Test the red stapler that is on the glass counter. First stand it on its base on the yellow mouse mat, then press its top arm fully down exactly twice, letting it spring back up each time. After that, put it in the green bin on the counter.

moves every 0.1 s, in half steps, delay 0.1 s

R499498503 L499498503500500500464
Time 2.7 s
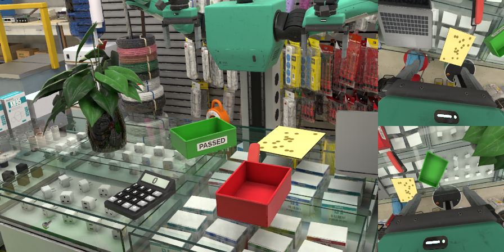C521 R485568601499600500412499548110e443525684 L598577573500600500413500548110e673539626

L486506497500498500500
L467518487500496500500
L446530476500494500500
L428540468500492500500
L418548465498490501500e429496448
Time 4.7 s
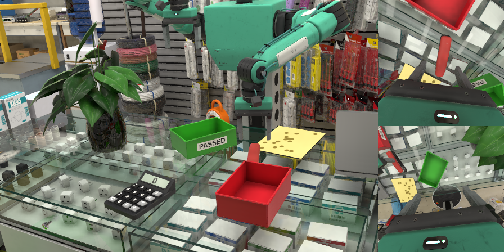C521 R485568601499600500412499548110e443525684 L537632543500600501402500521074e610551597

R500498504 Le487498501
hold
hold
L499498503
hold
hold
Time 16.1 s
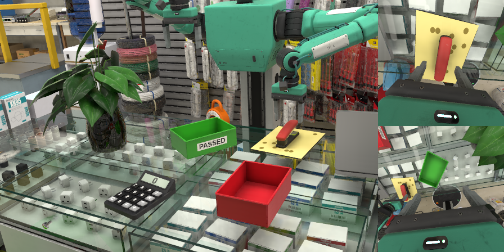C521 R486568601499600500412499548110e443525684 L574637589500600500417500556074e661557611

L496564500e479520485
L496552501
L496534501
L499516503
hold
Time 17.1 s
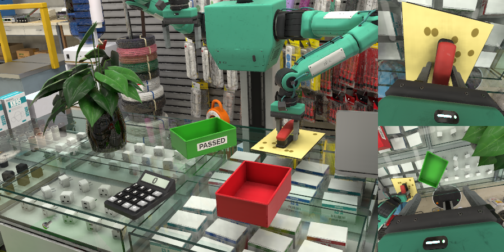C521 R485568601499600500412499548110e443525684 L573653588500600500417500556038e656561608

hold
hold
R489498521 L499470503
R475498542 L499440503
R461496565 L491410504500506500500e507468508
R455496577 L478398504500514500500e494462502
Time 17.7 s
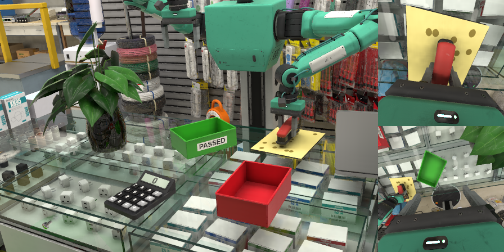C521 R483568605499600500412499548110e439525687 L573647588500600500417500556035e658560609

R451498583 L450408504499518498500e465462486
R450498581 L422432504499518498500e433466470
R450498581 L401464504500518500500e408474461
R451498579 L393486505500520500500e397482461
R462498568 L391498508498518501500e394492464
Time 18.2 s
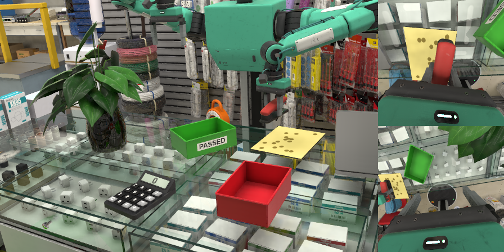C521 R471568625499600500412499548110e424525705 L558628589500600500426500568035e647551605

R471498552 L390498508498518501500e392496469
R486498529 L390498508499518503500e392498475
R496500512 L391498506501518502500e390500482
L391500506500518500500e388504488
R501498502 L391500506498518501500e390508493
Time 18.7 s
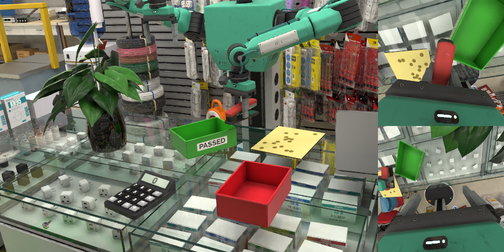C521 R464568636499600500412499548110e417526715 L529628590500600500439500579035e619549598

L391498508498518501500e392512499
L393498507498518501500e394514504
L408498506498516501500e407514508
L429498504499512503500e428516508
L460496503499508503500e462510506
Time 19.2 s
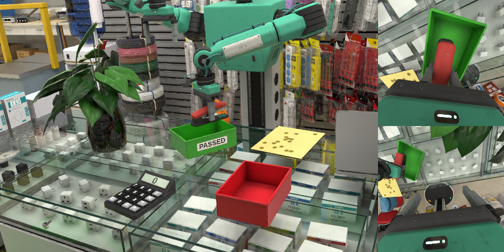C521 R464568636499600500412499548110e417526715 L501629592501600500452500588035e591551598

Le484506502
hold
hold
hold
hold
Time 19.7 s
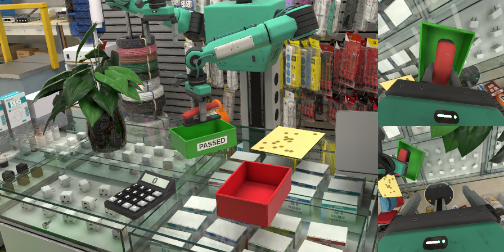C521 R464568636499600500412499548110e417526715 L496629592500600500455500589035e587552598

L503498501
R503496503 L504498500
hold
hold
hold
L501522502
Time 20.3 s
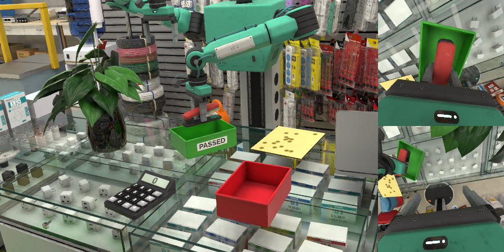C521 R464568636499600500412499548110e417526715 L496629592500600500455500589035e587552598

L501548504
L502570506500502500500e484538498
L501576504e482542498
L501568504e485538499
L502554506
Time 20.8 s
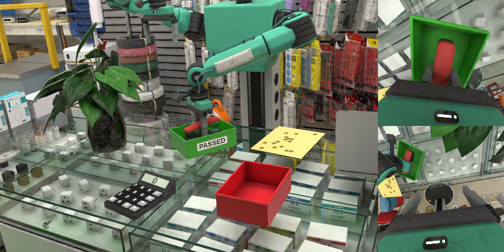C521 R464568636499600500412499548110e417526715 L496645592500600500456500590035e585559598

R501498504 L501536504
L501526504
L501512502
hold
hold
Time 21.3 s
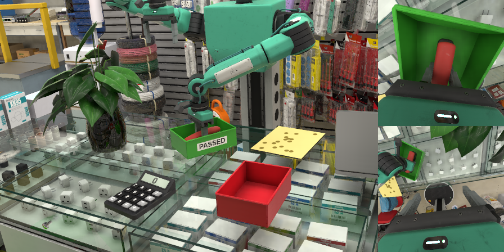C521 R464568636499600500412499548110e417526715 L496653593500600499456500590035e583565598

hold
L503500501500500500529
hold
hold
L501498502
L501486502
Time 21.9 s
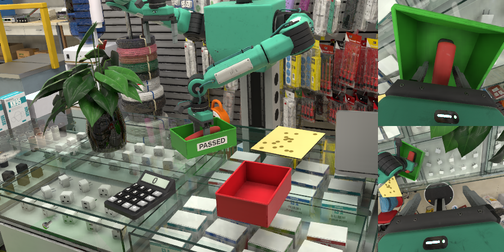C521 R464568636499600500412499548110e417526715 L496653593500600499456501590064e583565598

L501464502
L503438501e503468501
L501416502e505458502
L503404503e510454503
L507402508e514456503
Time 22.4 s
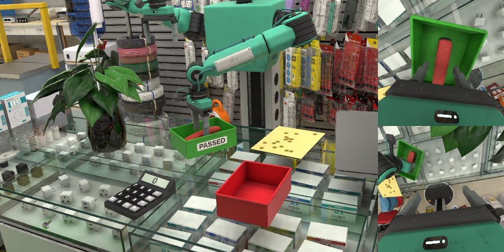C521 R464568636499600500412499548110e417526715 L496639593500600499456501590064e585558598

L519408516e525454503
L533416530e537454503
L540432536e539460502
L540448536e533470502
L527468526
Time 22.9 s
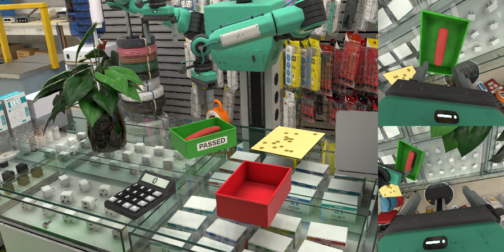C521 R464568636499600500412499548110e417526715 L503618599500600499456501590064e593546599

L513486512502500499500
hold
hold
hold
hold
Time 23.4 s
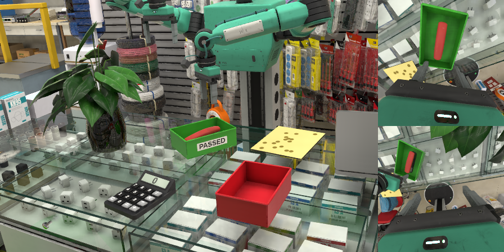C521 R464568636499600500412499548110e417526715 L505615601500600500456500590064e597543599

hold
hold
hold
hold
hold
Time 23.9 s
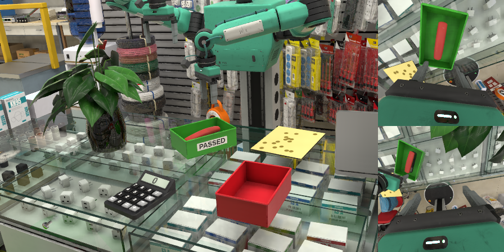C521 R464568636499600500412499548110e417526715 L505615601500600500456500590064e597543599

hold
hold
hold
hold
hold
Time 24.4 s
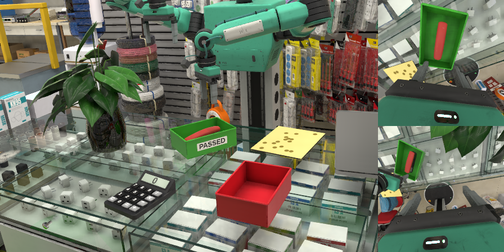C521 R464568636499600500412499548110e417526715 L505615601500600500456500590064e597543599

done
